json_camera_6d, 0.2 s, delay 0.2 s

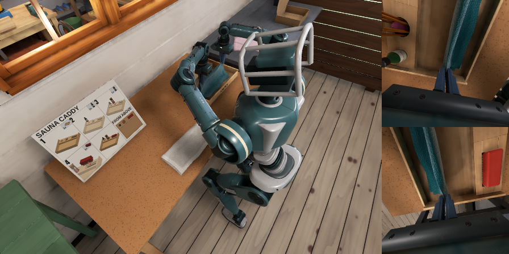R 200 -423 1294, 6 62 78, -80 -44 41, 5. L 62 -270 1187, 4 62 78, 80 45 -40, 5. Base. Camera 883, -5 -61 -79
{"right": {"position": [0.200, -0.423, 1.294], "rotation": [-0.593, 0.652, -0.472, -0.803, -0.436, 0.406], "gripper": 0.005}, "left": {"position": [0.062, -0.270, 1.187], "rotation": [0.596, -0.646, 0.477, 0.802, 0.446, -0.397], "gripper": 0.005}, "base": [0.000, 0.000, 0.000]}

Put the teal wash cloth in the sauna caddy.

{"right": {"position": [0.165, -0.412, 1.353], "rotation": [-0.593, 0.655, -0.469, -0.804, -0.451, 0.387], "gripper": 0.004}, "left": {"position": [0.028, -0.260, 1.246], "rotation": [0.599, -0.648, 0.470, 0.800, 0.465, -0.380], "gripper": 0.000}, "base": [0.000, 0.000, 0.000]}
